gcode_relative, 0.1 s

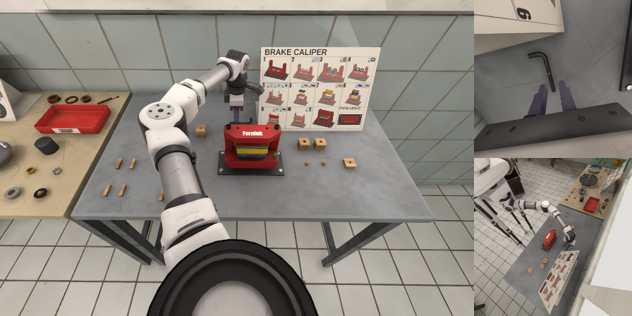R 896 -35 44, 0 1 -100, -100 5 0, 24. Base. Head -3 52. Camera 245 -4 604, 62 -3 -79, -5 -100 0

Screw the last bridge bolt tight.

G91 G1 X1.1 Y0.4 Z-9.1
